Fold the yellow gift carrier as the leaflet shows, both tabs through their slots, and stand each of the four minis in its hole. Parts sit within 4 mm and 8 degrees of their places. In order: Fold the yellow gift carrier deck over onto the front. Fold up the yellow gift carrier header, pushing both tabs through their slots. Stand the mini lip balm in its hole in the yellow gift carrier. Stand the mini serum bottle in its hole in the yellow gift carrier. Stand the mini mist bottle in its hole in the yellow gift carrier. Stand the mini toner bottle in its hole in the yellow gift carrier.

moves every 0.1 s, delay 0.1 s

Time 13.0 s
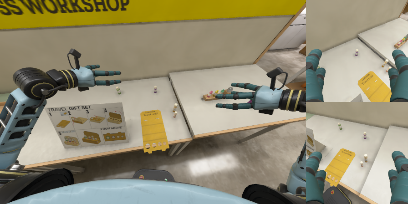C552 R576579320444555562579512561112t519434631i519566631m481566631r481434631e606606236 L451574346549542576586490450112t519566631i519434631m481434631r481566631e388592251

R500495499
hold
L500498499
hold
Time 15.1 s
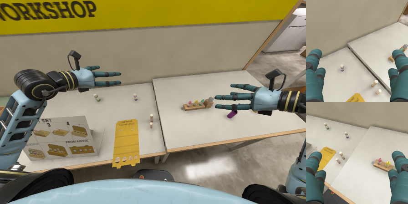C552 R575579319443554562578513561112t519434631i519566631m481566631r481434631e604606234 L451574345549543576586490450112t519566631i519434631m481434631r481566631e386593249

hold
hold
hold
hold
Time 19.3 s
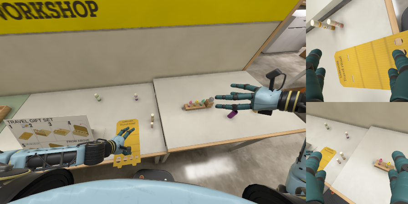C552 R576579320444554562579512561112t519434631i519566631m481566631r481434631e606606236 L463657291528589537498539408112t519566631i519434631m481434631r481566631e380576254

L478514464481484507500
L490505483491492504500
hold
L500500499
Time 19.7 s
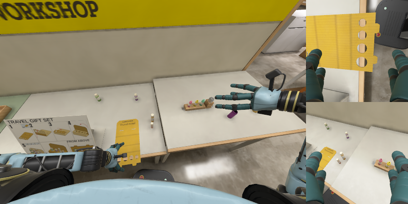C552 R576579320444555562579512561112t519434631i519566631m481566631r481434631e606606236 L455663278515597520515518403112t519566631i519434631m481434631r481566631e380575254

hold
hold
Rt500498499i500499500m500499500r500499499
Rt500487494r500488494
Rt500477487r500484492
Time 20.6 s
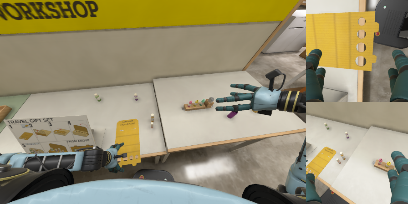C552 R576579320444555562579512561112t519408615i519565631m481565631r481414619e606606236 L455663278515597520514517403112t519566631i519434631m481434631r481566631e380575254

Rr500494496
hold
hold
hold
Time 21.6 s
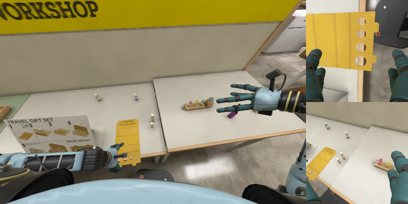C552 R576579320444554562579512561112t519408615i519565631m481565631r481407615e606606235 L455663278515597520514518403112t519566631i519434631m481434631r481566631e380575254

R495503499499500500500 L498502498501499501500t500494500i500506500m500506500r500494500
R489508498497499501500 L495505495503497502500t500488500i500512500m500512500r500488500
R479516498494498502500 L490511491505494505500t500488500i500512500m500512500r500488500
R470523497491498503500 L486517487508492506500t500489500i500511500m500511500r500489500
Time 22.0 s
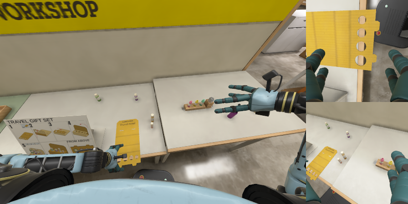C552 R572583319442557559578516561112t519408615i519565631m481565631r481407615e605607235 L453665277511597524518522404093t519554631i519445631m481445631r481555631e380576253

R460530496488497504500 L483523484510490508500t500489500i500511500m500511500r500489500
R454535495486496505500 L481527483512488509500t500489495i500511497m500511497r500489497
R450538495484496505500e493507502 L485528483513487510500t500489489i500511492m500511492r500489492
R449539495484496506500 L492527486514486511500t500483483i500513486m500513486r500487486
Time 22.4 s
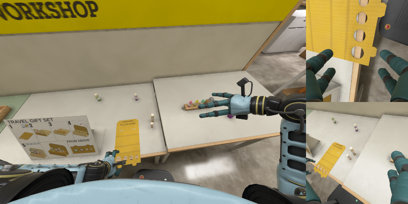C552 R558593318438561548575529560112t519408615i519565631m481565631r481407615e604608234 L447673273498593536527535410069t519542627i519456629m481456629r481544629e383583250

R449539494484496506500 L504524490514487511500t500489492i500513493m500513493r500487493
R449539494484496506500 L515521495513487510500t500492499i500517496m500517496r500483496
R449540494484495505500e484510511 L521519499511489509500t500497496i500504494m500504494r500496494e536545496
R449539495484495505500e480512512 L522518502509491507500
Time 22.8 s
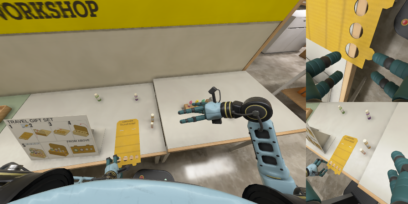C552 R540607316431565533569545556112t519408615i519565631m481565631r481407615e600611237 L450681271481586548534551421041t519529618i519472620m481472620r481528621e393599247

R449539495484496505500e477513513 L517519504506494505500i500497494m500497494
R448539494484496505500e476513512 L510520503t500499498i500501498m500501498r500499498
R447539494484496505500e473513512 L504518502501498501500t500491495i500515494m500515494r500485494
R447539493485496505500e471512512 L501514501t500498499i500504499m500504499r500496499
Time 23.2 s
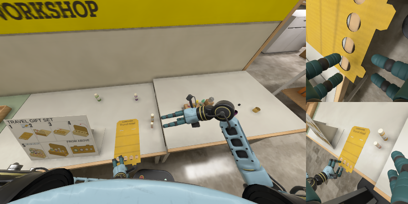C552 R522621314426566516563559550112t519408615i519565631m481565631r481407615e591615241 L454688272474582551536557426037t519526612i519472615m481472615r481528615e401607247

R448539494485496506500e469511512 Lt500503501i500499498m500499498r500501498
R448539494485496506500e468510512 L500504500t500506502
R448539494484496505500e466508513
R448539494484496505500e465506513
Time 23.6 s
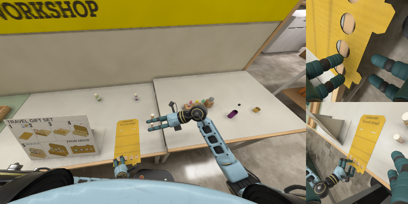C552 R504634312422562500557572540112t519408615i519565631m481565631r481407615e580619246 L454690272474582551537557427040t519528613i519472613m481472613r481528613e402608247

R448539494484496505500e464504514
R448539493485496505500e463503515
R448539493485497505500e461501516
R449539493485497505500e460498518
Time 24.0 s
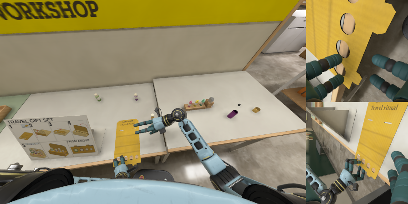C552 R486648310418555485550582528112t519408615i519565631m481565631r481407615e567620251 L454690272474582551537557427041t519529613i519472613m481472613r481528613e402608247

R453539494486497505500
R459539494488497506500
R469536495491498506500
R478531496493499506500
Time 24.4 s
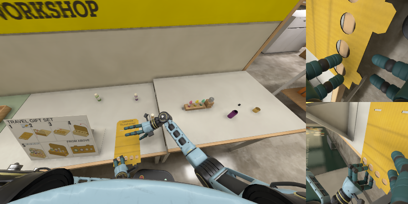C552 R471661308416546473543589517112t519408615i519565631m481565631r481407615e555618258 L455690272474582551537557427041t519529613i519472613m481472613r481529613e403608247

R487523497496500505500
R494516498e494494511
R498509498500501502500
hold
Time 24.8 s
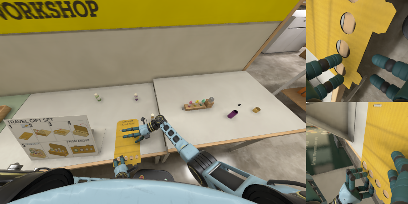C552 R467668307413541471539591513112t519408615i519565631m481565631r481407615e551615262 L455690272474582551537557427041t519529613i519472613m481472613r481529613e403608246

hold
hold
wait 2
R502500500 L501499499
hold
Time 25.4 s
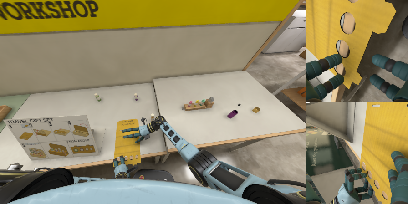C552 R468668307413541471538591513112t519408615i519565631m481565631r481407615e551615262 L455690272474582551537557427041t519529613i519472613m481472613r481529613e403608247

L501499498
R501499500
hold
hold
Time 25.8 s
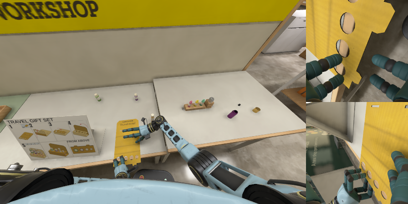C552 R468668307413541471538591513112t519408615i519565631m481565631r481407615e551615263 L455690272474582551537557427041t519529613i519472613m481472613r481529613e403608246

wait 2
R501499499 L501499500
R501498499 L500498504
L499498508
L499498511
R500499499 L499499511
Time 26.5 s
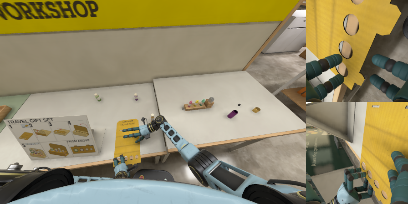C552 R468668307413541471538591513112t519408615i519565631m481565631r481407615e551615263 L454690274474582551536557426041t519529613i519472613m481472613r481529613e402607247

L499499508
hold
hold
R501499499
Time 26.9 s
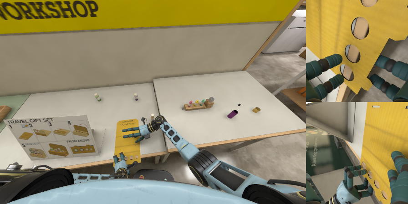C552 R468668307413541471538591513112t519408615i519565631m481565631r481407615e551615263 L454689277474582551537557427041t519529613i519472613m481471613r481529613e402607248

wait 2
R501501499 L501499501
R501504499 L500499502500501500500
R501506499500501500500e502498505 L500499504
R501507499e503498506 L499498505
R501508499e501498506 L500498506
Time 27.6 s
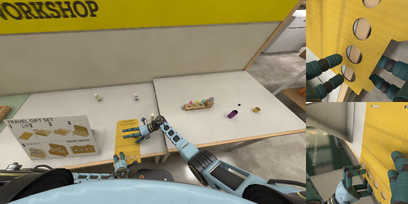C552 R468670307413540472538591513112t519408615i519565631m481565631r481407615e552615264 L454689278475582551536557426041t519529613i519472613m481472613r481529613e402606249

R501507499 L500498505
R501507499i500502499m500502499 L500497503
Ri500506498m500506498 L500495501
Ri500511496m500511496 L499491500
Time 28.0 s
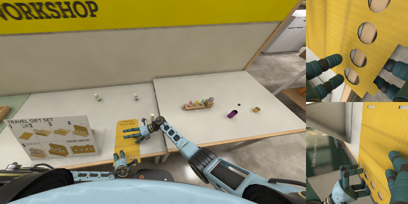C552 R468671308413541472539591513112t519408615i519559633m481559633r481407615e551614265 L453689280475582551536557426041t519529613i519472613m481471613r481529613e400606249

Ri500516494m500516494 L499487500
Ri500517493m500517493 L500480499499502497500
Ri500517493m500517493 L500475499497503493500
L499470504496505489500
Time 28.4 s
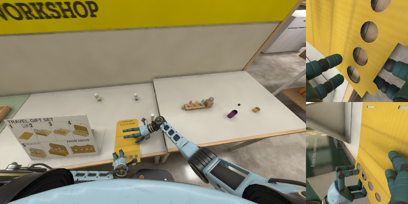C552 R467671308413541472539591513112t519408615i519561632m481561632r481407615e551614266 L453683280477583551536556425041t519529613i519472613m481471613r481529613e397603250

R500505498 L498467512495505487500
L497466521494505486500
L496467528494505486500
L496470534494505486500
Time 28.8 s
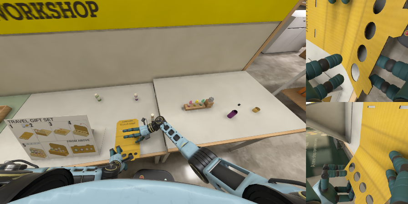C552 R468671308413541472539591513112t519408615i519561632m481561632r481407615e551614265 L453673284492588546539545420041t519529613i519471613m481471613r481529613e387590252

L495475539494505485500
L495481542494504486500
L495487544494503486500
L495493544493502487500
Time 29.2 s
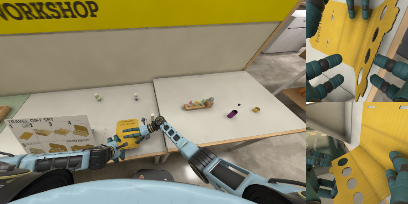C552 R468671308413541472539591513112t519408615i519561632m481561632r481407615e551614265 L452665296510591539541532415041t519529613i519471613m481471613r481529613e382578255

L494499543493502489500
L494505542492501491500t500499499e503497516
L494511540491500493500
R501507498 L496515535491500494500
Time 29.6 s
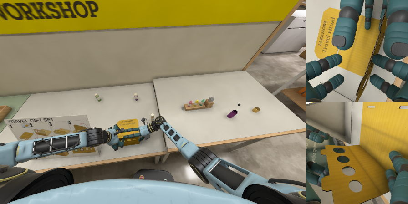C552 R468671308413541472539591513112t519408615i519561632m481561632r481407615e551614265 L450665311522593531543519412041t519529613i519471613m481471613r481529613e382576260

R501509498 L497517529491500495500
R501512498i500506498m500506498 L497520523492500497500
R501513498i500510496m500510496 L497524520492499498500
R501514498i500515494m500516494 L498525515492499499500t500501501
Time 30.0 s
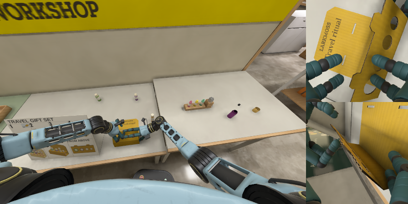C552 R468672309413542472539591513112t519408615i519557633m481557634r481407615e551614267 L449671320527594521543507410040t519528612i519471613m481471613r481529613e386581266

R500514497i500517494m500517494e496496507 L499524510493500500500
Ri500517494m500517494 L499517505496500500500
Ri500517494m500517494
L498498499
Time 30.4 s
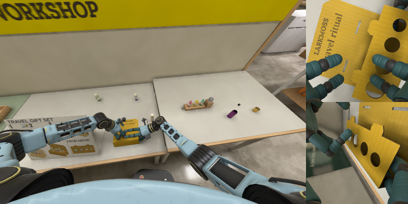C552 R468673309414542472540591513112t519408615i519550634m481550635r481407615e550613268 L448678323527595513544500410041t519529613i519471613m481471613r481529613e389585269

L499490496
L499489495
hold
hold
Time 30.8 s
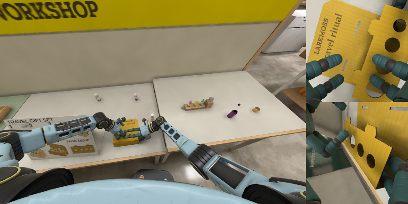C552 R468673309414542472540591513112t519408615i519549634m481549634r481407615e551613268 L448675322527595514544500410041t519529613i519471613m481471613r481528613e387583268

hold
hold
Rt500509508i500507500m500507500r500505505 Lr500501500
Rt500521514r500512510
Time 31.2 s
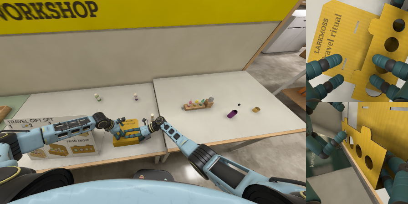C552 R468674309414542472540591513112t519409616i519548634m481548634r481408615e551613268 L448675322527595514544500410041t519529613i519471613m481471613r481528613e387583268

Ri500508499m500508499r500510508 Lr500502501
Rt500518509i500515497m500515497r500512508
Rt500531510i500518496m500518496r500516510
Rt500531508r500516509
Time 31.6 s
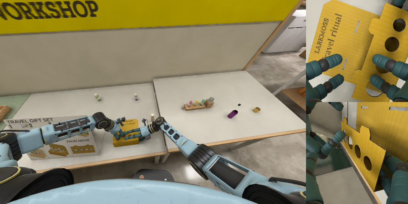C552 R468674308413541472539591513093t519436632i519545635m481545635r481422626e551613267 L448675322528595513544500410041t519529613i519471613m481471613r481529613e388583267

Rt500532505r500517508
Rt500532500i500518496m500518496r500513505
Rt500531497r500511504
Rt500530493r500510503
